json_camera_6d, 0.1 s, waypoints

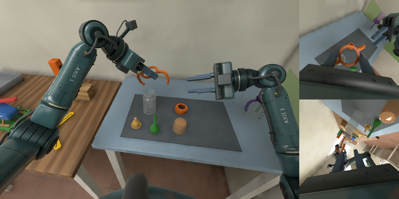R 140 -49 462, -93 7 37, 5 100 -6, 29. L -1 -98 485, 67 32 66, 46 51 -72, 61. Base. Camera 473, 0 -74 -67
{"right": {"position": [0.140, -0.049, 0.462], "rotation": [0.371, 0.036, 0.928, 0.051, 0.997, -0.059], "gripper": 0.029}, "left": {"position": [-0.001, -0.098, 0.485], "rotation": [0.574, -0.795, -0.197, 0.464, 0.514, -0.722], "gripper": 0.061}, "base": [0.000, 0.000, 0.000]}

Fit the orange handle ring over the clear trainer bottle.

{"right": {"position": [0.140, -0.049, 0.462], "rotation": [0.371, 0.038, 0.928, 0.051, 0.997, -0.062], "gripper": 0.029}, "left": {"position": [-0.002, -0.096, 0.495], "rotation": [0.660, -0.746, -0.086, 0.505, 0.525, -0.685], "gripper": 0.058}, "base": [0.000, 0.000, 0.000]}
